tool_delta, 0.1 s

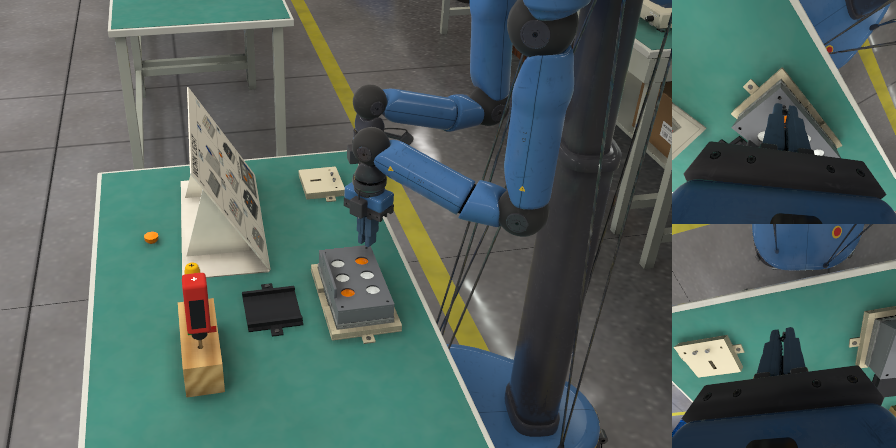R 82 990 1629, 0 100 1, 20 1 -98, 8. L 76 989 1425, 0 100 1, 78 1 -62, 8. Base. Camera 1089, 1 56 83, 100 -1 0

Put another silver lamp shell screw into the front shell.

R484553500499500500492 L465539500499499506493 B500500500
